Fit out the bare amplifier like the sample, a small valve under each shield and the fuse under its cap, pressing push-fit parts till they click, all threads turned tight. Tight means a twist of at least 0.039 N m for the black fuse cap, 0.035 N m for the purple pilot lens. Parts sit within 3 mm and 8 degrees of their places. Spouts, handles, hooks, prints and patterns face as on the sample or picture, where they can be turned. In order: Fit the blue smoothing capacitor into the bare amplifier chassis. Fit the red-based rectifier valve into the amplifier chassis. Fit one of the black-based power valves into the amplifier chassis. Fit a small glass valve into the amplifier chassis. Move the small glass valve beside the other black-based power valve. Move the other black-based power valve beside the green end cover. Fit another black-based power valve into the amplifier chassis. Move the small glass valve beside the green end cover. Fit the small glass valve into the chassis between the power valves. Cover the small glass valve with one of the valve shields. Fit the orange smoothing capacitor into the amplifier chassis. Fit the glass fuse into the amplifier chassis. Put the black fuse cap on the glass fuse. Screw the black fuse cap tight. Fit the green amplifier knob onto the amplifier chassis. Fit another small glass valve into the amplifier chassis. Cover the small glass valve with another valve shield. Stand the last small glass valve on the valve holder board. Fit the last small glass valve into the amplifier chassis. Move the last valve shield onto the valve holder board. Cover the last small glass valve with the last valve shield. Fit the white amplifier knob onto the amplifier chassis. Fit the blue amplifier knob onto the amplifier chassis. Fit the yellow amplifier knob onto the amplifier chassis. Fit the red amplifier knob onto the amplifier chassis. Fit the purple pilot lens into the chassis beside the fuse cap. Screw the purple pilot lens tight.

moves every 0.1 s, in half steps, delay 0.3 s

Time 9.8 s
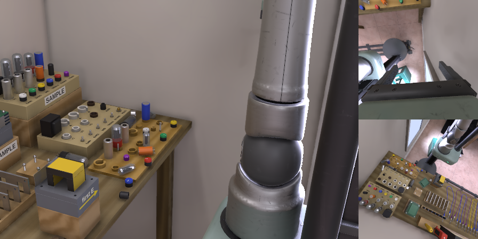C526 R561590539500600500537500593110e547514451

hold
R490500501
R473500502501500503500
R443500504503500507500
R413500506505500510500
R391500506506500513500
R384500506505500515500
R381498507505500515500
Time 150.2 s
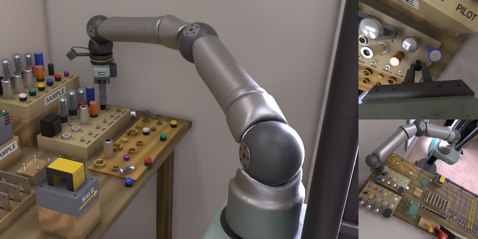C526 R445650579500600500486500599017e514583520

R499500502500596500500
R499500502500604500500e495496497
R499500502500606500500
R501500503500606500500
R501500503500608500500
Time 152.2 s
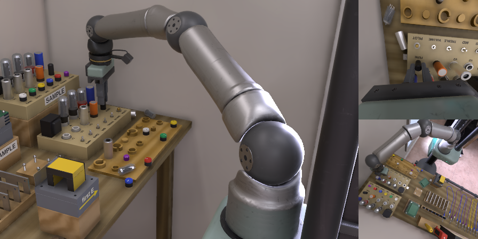C526 R445651579500600500467500405017e506575515

R502500501501498498509
hold
hold
hold
R500500500500496500500
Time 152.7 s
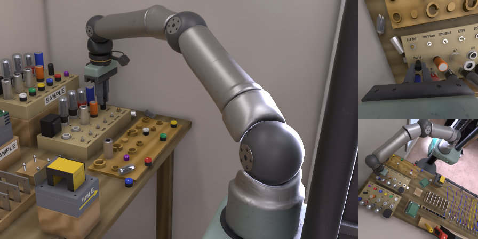C526 R445651579500600500458500409026e506575515

R500500500500474500500
R500500500499446502500
R501500498499420502500
R501500498500404500500
R500500500500396500500
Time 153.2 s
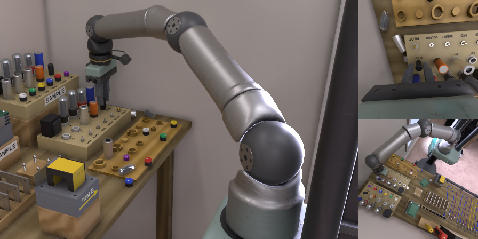C526 R445650579500600500477500403026e507575515

R499500502500394500500e511514509
R500500500500396500500
R500500500500394500500
R500500500500394500500
R500500500500394500500e509512508
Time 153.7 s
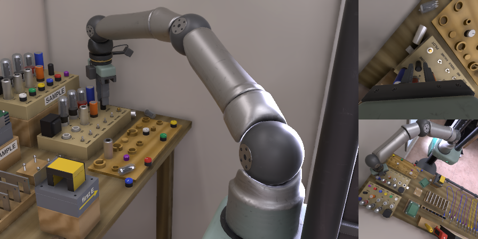C526 R445650579500600500567500426026e509577517

R500500500500394500500
R500500500500396500500
R500500500500396500500
R500502500500396500500e507512507
R500502500500394500500
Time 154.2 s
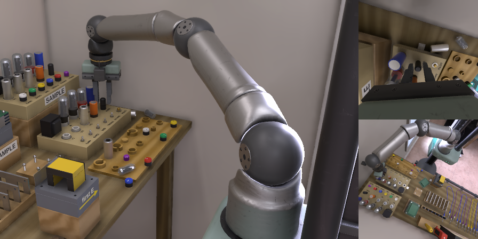C526 R445650579500600500598500517026e511580518

R500500500500398500500
R500500500500412500500
R500500500500432500497e504510505
R500500500500462500500
R500500500501488498497
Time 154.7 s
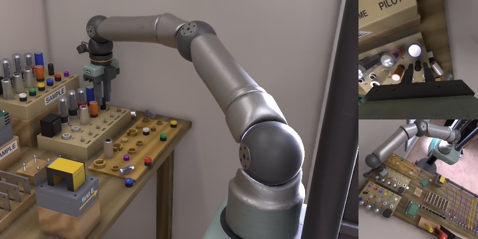C526 R445651579500600500550500587026e513582520

hold
R500500500500502500497
hold
R502500501500500500497
hold
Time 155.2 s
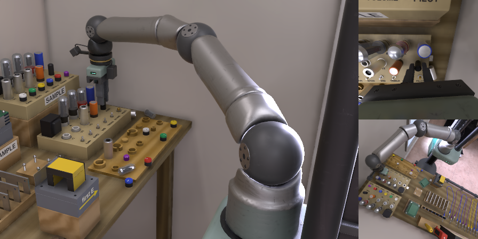C526 R445651579500600500528500596018e513583520

R502500501500504500500
R502500501500528500497
R502500501500554500500
R502500501500580500500
R502500501500598500500e497494498
R502500501500604500500
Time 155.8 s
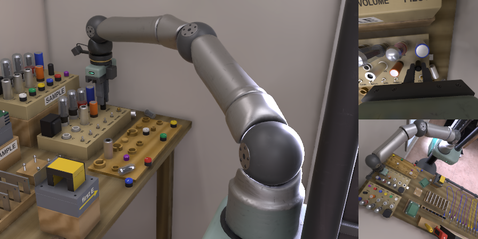C526 R445651579500600500547500589017e513582520

R502500501500606500500
R502500501500608500500
R502500501500608500500e496492495
R502500501500606500500
R502500501500606500500
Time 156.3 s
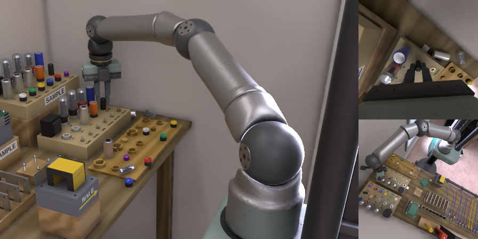C526 R445651579500600500599500512017e511579518

R502500501501606498500e494492494
R502500501501606498500
R502500501500606500500
R502500501500606500500
R502500501501606498500e493492493
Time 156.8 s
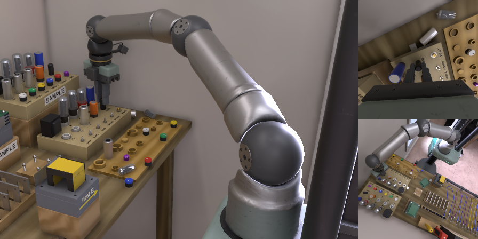C526 R445651579500600500564500423017e509578517

R502500501501604498500
R502500501500588500500
R502500501500566500500
R502500501501538498500
hold
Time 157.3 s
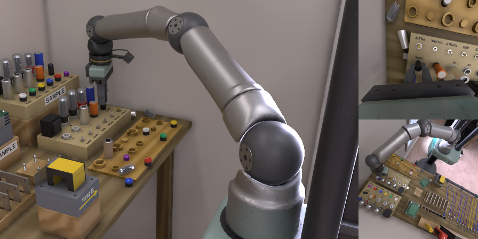C526 R445651579500600499475499403017e507575515

hold
hold
R502500501500500500509
hold
hold
hold
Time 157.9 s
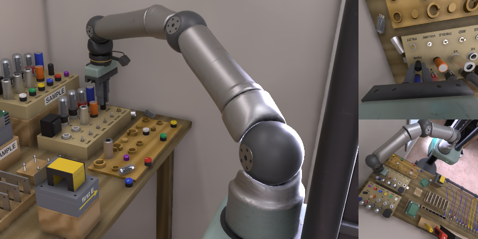C526 R445651579500600500459500409017e506575514

R498500499500484500500
R500500500500460500500
R500500500500434500500e507508507
R500500500500414500500
R500500500500402500500
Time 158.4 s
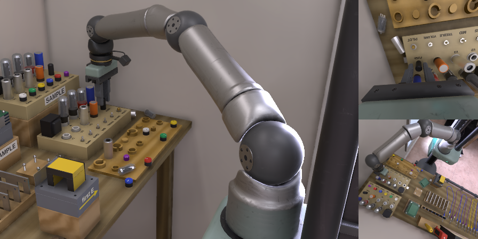C526 R445651579500600500463500407026e506575514

R500500500500398500500
R500500500500398500500e511510509
R500500500500398500500
R500500500500398500500
R500502500500398500500e509512508
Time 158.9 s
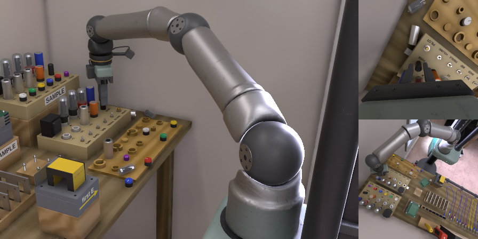C526 R445651579500600500550500413026e509577517

R500500500500398500500
R500500500500398500500
R498500499500398500500
R500500500500398500500e507512507
R502500501500398500500
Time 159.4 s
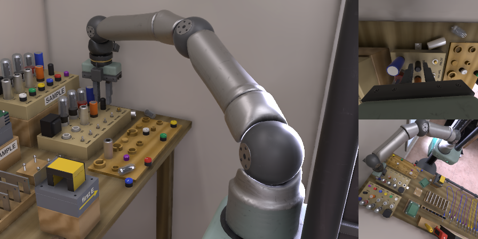C526 R445651579500600500600500493026e511579518

R500500500500398500500
R498500499500406500500
R500500500500424500500
R502500501500450500497e504508505
R500500500500478500500
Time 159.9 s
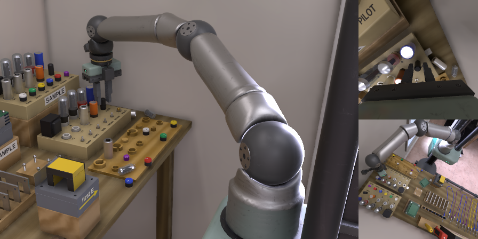C526 R445651579500600500563500578026e513582520

R500502500500494500497
hold
R500500500500502500497
hold
R502498501500500500497
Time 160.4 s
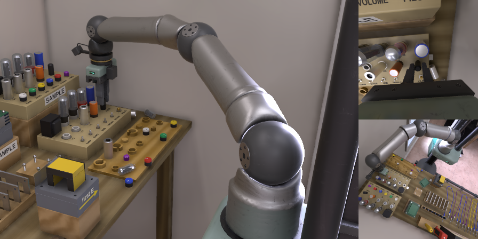C526 R445651579500600500535500594020e513583520

hold
R502500501500514500500
R502500501500540500497
R502500501501566498500
R502500501501586498500
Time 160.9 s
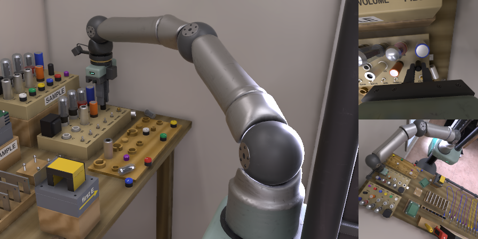C526 R445651579500600500539500592017e513582520

R502500501500598500500e497496498
R502500501500604500500
R502500501500604500500
R502500501500602500500
R502500501500604500500e493492496
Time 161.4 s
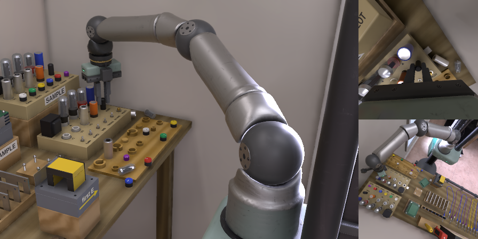C526 R445651578500600500593500536017e512580519

R502500501501604498500
R502500501500604500500
R502500501500604500500e493494496
R502500501500602500500
R502500501500602500500
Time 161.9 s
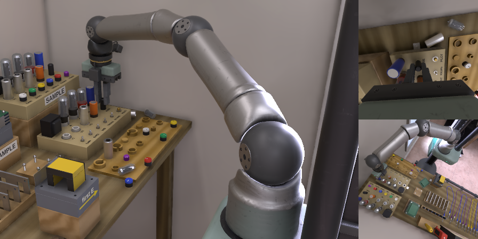C526 R445651578500600500582500443017e510578517

R502500501500604500500
R502500501500604500500e492492495
R502500501500594500500
R502500501500576500500
R502500501501550498500
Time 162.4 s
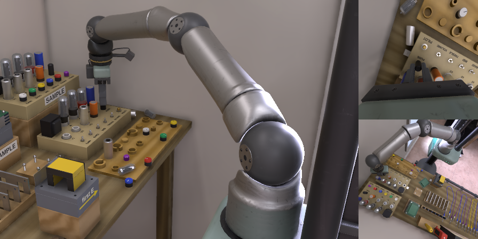C526 R445651579500600500509500400017e508576516

R502498501501524498500
R502498501500506500500
hold
hold
R502498501500500500509
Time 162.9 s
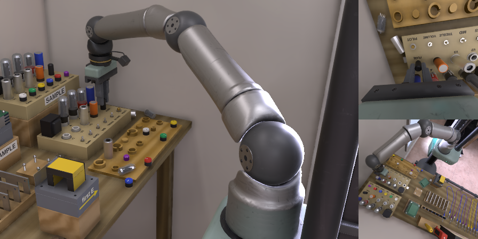C526 R445651579500600500460500408017e506575514

hold
hold
hold
R500502500500484500500
R500502500500460500500e508506505
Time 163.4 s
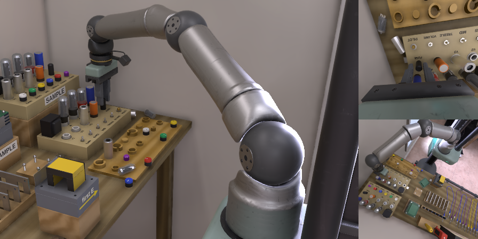C526 R445651579500600500460500409026e506575514

R500500500500436500500
R500500500500414500500
R498500499500402500500
R500500500500398500500e511512509
R500500500500398500500
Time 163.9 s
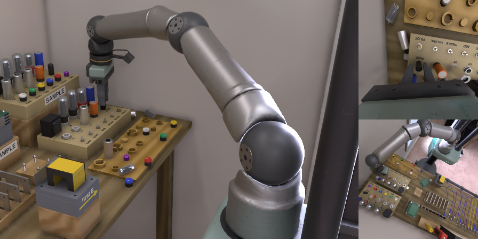C526 R445651579500600500505500400026e508576515

R500500500500398500500
R498500499500398500500
R500502500500398500500e509512508
R500502500500398500500
R500500500500398500500
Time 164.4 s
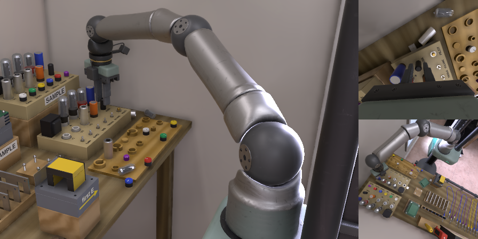C526 R445651579500600500585500448026e510578517

R500498500500398500500
R500500500500398500500e509512508
R500502500500398500500
R500500500500398500500
R500500500501406498500
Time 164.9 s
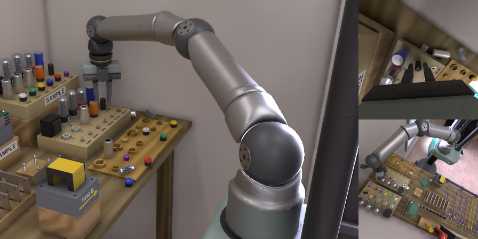C526 R445651579500600500595500532026e511580518

R500500500500424500500
R500500500500450500497
R502500501500478500500
R500500500500494500497
hold
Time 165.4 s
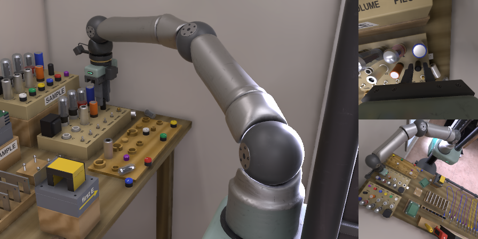C526 R445651579500600500537500593023e513582520

R500500500500500500497
hold
R502500501500502500497
hold
R502500501500514500500e503504502
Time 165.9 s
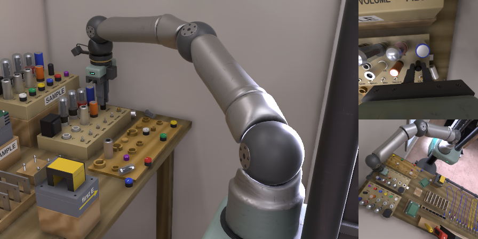C526 R445651578500600500534500594018e513582520

R502500501501538498497
R502500501501564498500
R502500501500586500500
R502500501500598500500e497494498
R502500501501604498500
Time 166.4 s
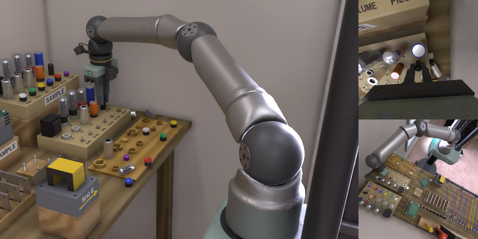C526 R445651578500600500559500581017e513582520

R502500501501604498500
R502500501500604500500
R502500501500604500500e495494497
R502500501501602498500
R502500501501604498500
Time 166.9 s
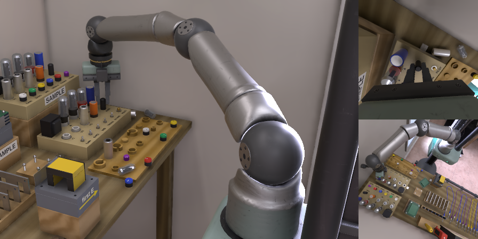C526 R445651578500600500600500499017e511579518

R502500501500606500500
R502500501500606500500e493494496
R500500500500604500500
R500500500500596500500
R500500500500580500500
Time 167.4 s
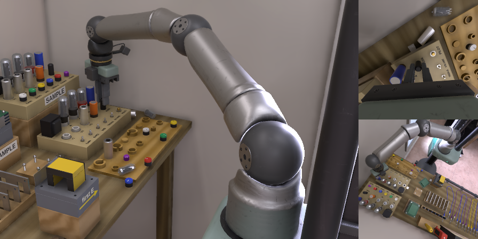C526 R445651579500600500556500417018e509577517

R497500501500554500500
R497500501502524501500
hold
hold
R497500501500502500509
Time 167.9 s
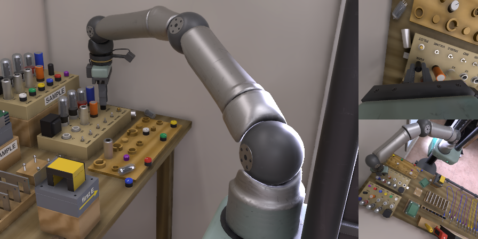C526 R445651579500600500500500400017e508575515

hold
R497498501
R500488500
R500476500
R505460496
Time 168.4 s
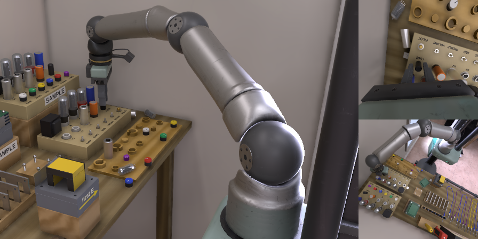C526 R445651579500600500499500400026e507575515

R514450490500496500500e521468497
R537458476500488500500
R561478461500482500500
R580490447500478500500
R591498437500474500508e593420474
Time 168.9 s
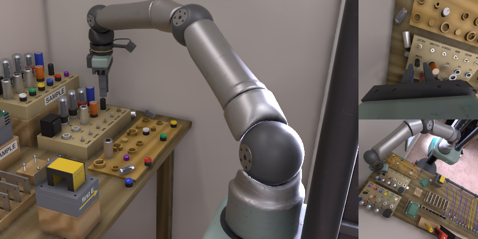C526 R447642577500600500501500400026e509571514

R594502435497474501500e593430470
R597506434497472501500e584438466
R597524434498472499500e577448466
R593542436498474499500e566464471
R580560447498476499500e550482485
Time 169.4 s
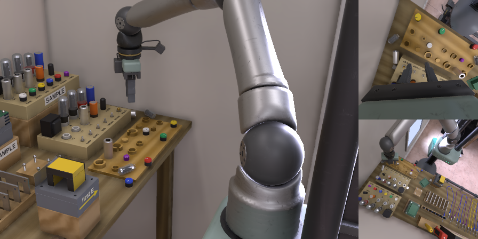C526 R473640559500600500527501404034e537546506

R561568456498482499500e535498497
R538554474500490500500
R516534489500496500500
R505516496
R501506498
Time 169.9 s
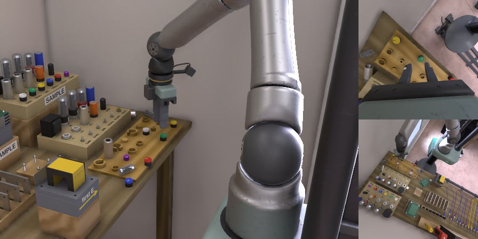C526 R492655546500600500544500410034e549541502

hold
hold
R499510502
R499518502
R500522500
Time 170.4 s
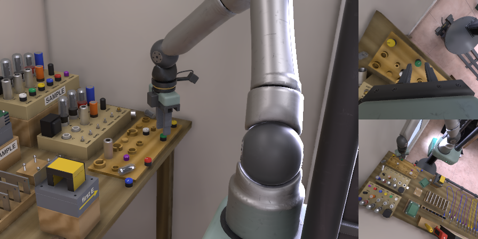C526 R493657546500600500545500411034e549542502

R500520500
R500516500
R500512500
hold
R498502499500498500466
